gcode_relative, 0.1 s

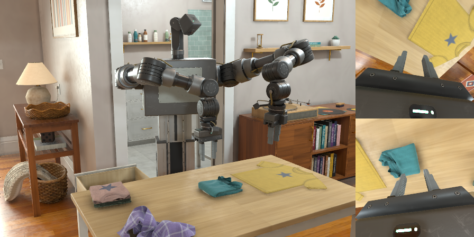R 443 68 964, 0 0 -100, 34 -94 0, 45. L 484 335 1034, -9 -3 -100, -63 78 3, 41. Base. Camera 1910 -262 1445, -97 13 -21, 14 99 -1

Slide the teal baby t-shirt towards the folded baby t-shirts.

T1 G91 G1 X-0.8 Y0.6 Z-4.0
